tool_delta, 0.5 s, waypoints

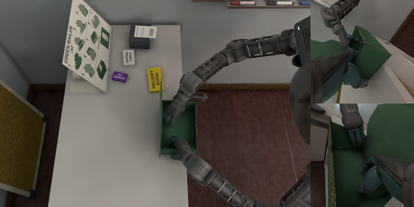R 94 1349 589, 0 100 0, -70 0 -71, 42, tips 13 18 124, 21 76 125, 4 75 125, -12 75 121. L 76 1336 417, -53 84 7, 2 10 -99, 45, tips 15 -25 124, 21 -86 125, 4 -82 125, -12 -76 122. Base. Camera 2147, 0 90 44, 100 0 0

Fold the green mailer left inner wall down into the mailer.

R505497516500501501485t507504500i499500501m500499500r500500500 L502506502499499500494t500495500i500501500m500500500r500501500 B500500500
